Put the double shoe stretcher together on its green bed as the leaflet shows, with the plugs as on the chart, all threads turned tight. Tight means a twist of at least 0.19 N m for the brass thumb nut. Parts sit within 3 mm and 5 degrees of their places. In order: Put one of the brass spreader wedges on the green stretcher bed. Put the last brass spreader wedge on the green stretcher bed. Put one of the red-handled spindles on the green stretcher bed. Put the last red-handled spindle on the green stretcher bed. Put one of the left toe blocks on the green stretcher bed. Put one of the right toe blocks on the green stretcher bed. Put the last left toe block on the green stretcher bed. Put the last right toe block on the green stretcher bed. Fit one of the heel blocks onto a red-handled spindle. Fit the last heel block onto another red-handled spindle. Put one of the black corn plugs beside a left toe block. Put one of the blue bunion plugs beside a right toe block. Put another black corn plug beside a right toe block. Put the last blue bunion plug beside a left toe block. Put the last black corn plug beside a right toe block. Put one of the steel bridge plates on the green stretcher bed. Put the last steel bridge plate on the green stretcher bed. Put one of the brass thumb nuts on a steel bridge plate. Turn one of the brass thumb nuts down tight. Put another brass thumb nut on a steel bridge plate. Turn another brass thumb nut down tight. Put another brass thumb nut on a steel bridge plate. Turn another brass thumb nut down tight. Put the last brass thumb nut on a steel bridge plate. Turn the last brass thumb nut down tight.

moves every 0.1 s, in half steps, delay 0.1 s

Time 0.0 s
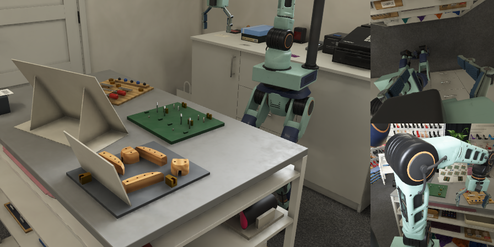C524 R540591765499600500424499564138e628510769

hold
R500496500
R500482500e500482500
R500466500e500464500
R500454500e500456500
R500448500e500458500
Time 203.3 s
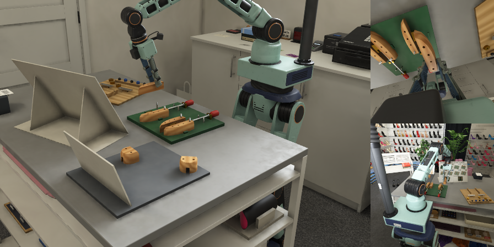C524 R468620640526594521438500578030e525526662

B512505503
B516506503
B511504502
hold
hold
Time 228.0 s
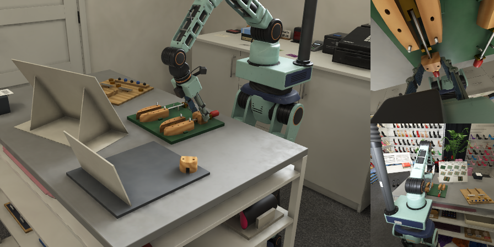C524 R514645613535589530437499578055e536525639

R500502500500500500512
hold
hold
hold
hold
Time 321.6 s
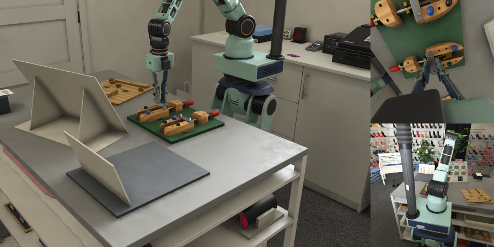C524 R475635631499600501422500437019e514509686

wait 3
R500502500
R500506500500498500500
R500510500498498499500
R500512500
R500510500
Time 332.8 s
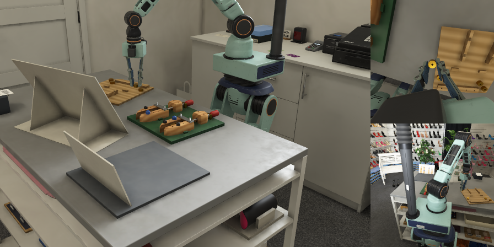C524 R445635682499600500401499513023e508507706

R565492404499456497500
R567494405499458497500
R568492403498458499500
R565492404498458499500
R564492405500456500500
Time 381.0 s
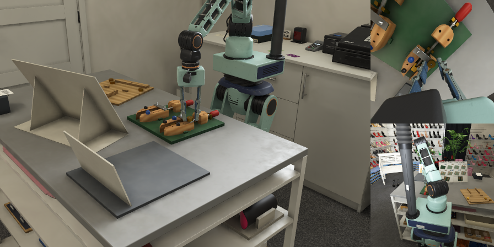C524 R505639595500600498598500521033e552518650

R500500500499406502500
R502500501499442502500
R499500502500478500500
hold
R500500500
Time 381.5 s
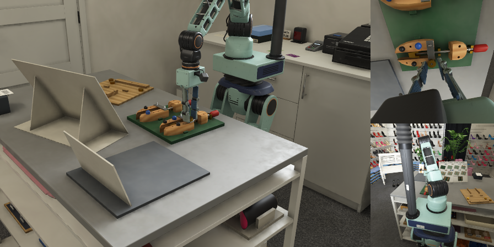C524 R505639595500600498564502577033e547516653

R500500500500502500481
hold
hold
R502500501
R502500501500502500500
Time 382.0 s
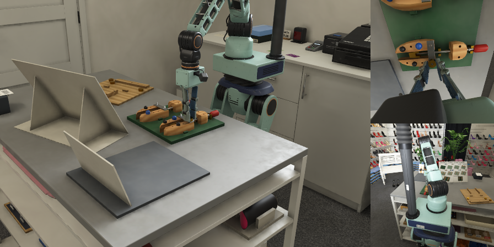C524 R504639595500600498565502576023e547516653

R502500501500514500500
R502500501500528500500
R502500501501534498500
R502500501501536498500
R502500501501534498500
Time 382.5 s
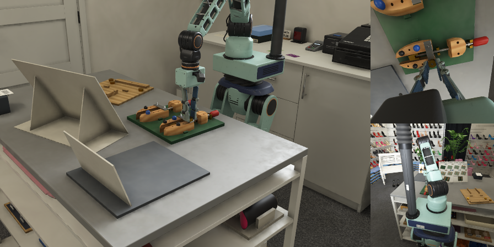C524 R504639595500600498577502564023e548516652

R502500501501534498500
R502500501501534498500
R502500501501536498500
R502500501501536498500
R502500501501534498500
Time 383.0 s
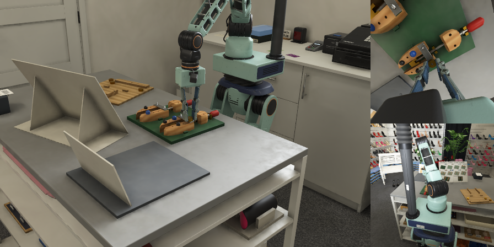C524 R504639595499600498593501536023e551517651

R502500501501534498500
R503500502501534498500
R503500502501534498500
R503500502501534498500
R503500502501534496500
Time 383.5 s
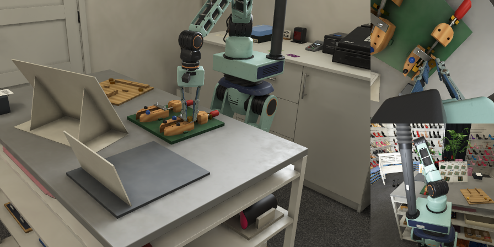C524 R504639595499600497600501504023e554518650

R503500502501534496500
R503500502501534498500
R503500502501534498500
R503500502501534498500
R503500502502534497500
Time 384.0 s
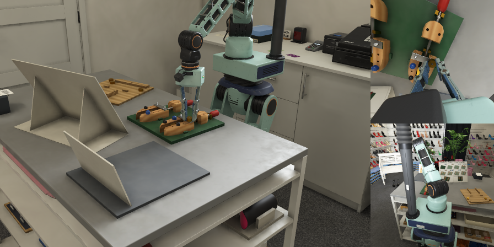C524 R504639595499600497596500472023e556519648

R504500501502534497500
R504500501501534498500
R504500501501534498500
R504502501499532497500
R504500501499520497500
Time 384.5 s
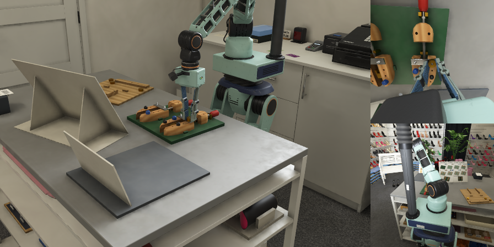C524 R504639595499600498584500445023e559521647

hold
R504500501501502498500
hold
hold
R500500500500500500500
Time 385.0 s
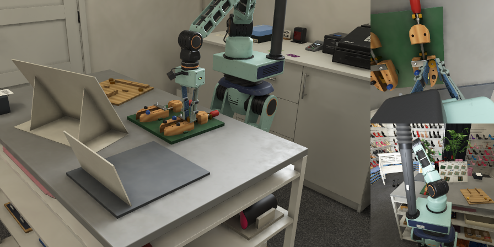C524 R504639595499600498576499435023e560521646

hold
hold
hold
R500500500500500500510
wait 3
R500500500500496500500
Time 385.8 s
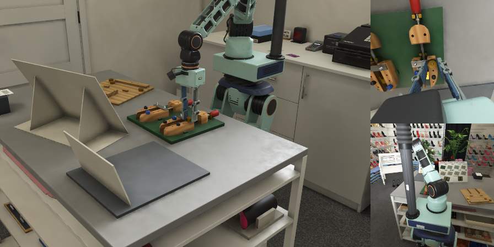C524 R504639595499600498576499435033e560521646

R502500501500464500500
R504500501500422500500
R502500501500400500500
R500500500499398502500
R500498500499398502500
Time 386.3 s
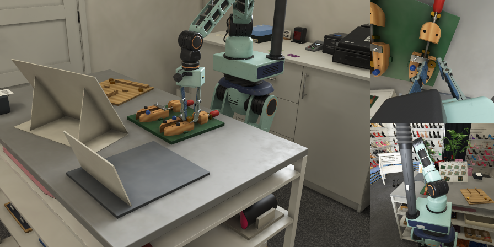C524 R504639595500600498597500478033e556519648

R500500500499398502500
R498500499497396501500
R500500500499400502500
R500498500499432502500
R500498500500474500500
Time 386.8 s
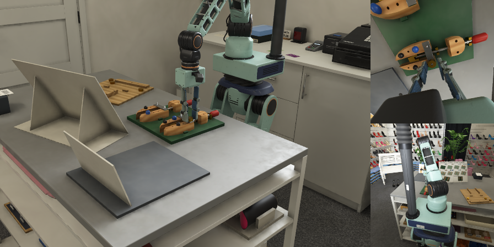C524 R504639595500600498573502568033e548516653

R500500500
hold
R500500500500502500480
hold
hold
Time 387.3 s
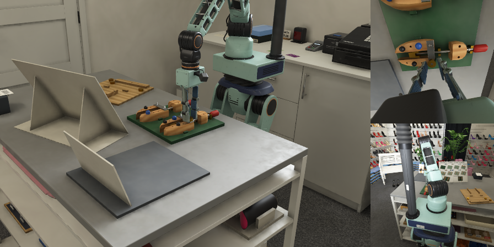C524 R504639595500600498565502576032e547516653

hold
hold
hold
hold
R502500501500512500500
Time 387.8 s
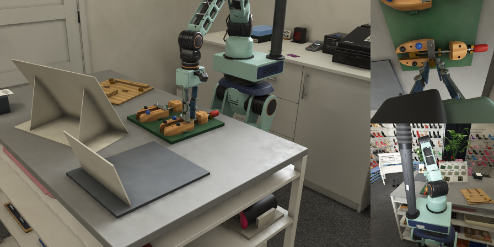C524 R504639595500600498565502576023e547516653

R502500501501526498500
R502500501501534498500
R502500501501534498500
R502500501500526500500
R500500500500498500500
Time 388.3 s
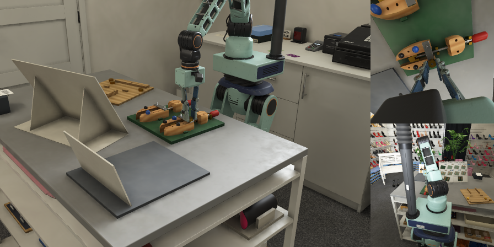C524 R504639595500600498581502558023e548516652

hold
hold
hold
hold
R502500501500510500500
R502500501500520500500
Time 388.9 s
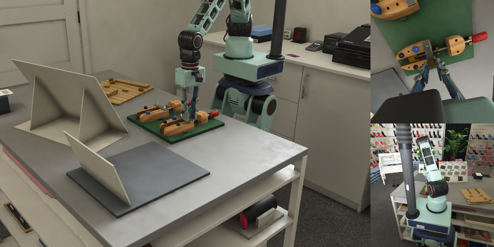C524 R504639595500600498580502560023e548516652

R502500501500524500500
R502500501500524500500
R502500501500516500500
hold
hold
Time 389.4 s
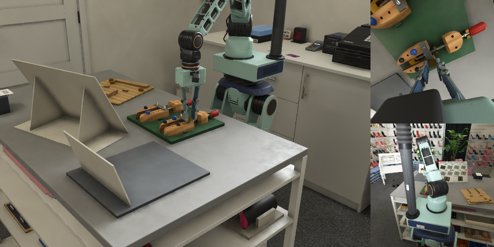C524 R504639595499600497589502546023e550517652

R502500501501502498511
hold
R502500501500502500500
hold
R500494500
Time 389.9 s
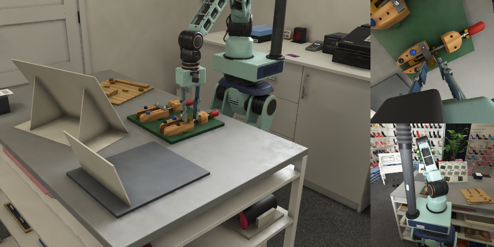C524 R505639595500600498589501546034e550517652

R500484500
R497468505
R489454514
R475454534500494500500
R459468559500484500500
